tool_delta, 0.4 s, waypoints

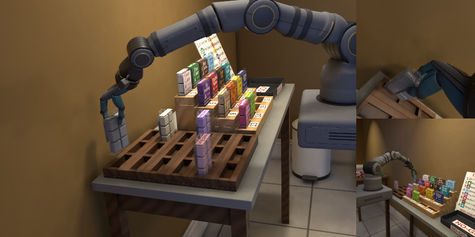R -210 323 986, 0 100 0, -89 0 46, 20, tips 13 24 104, 17 56 105, 3 57 105. Base. Camera 1259, -3 32 95, 100 10 0

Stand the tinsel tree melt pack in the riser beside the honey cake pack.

R451462428501502557485t501512497i500491498m500496499 B500500500
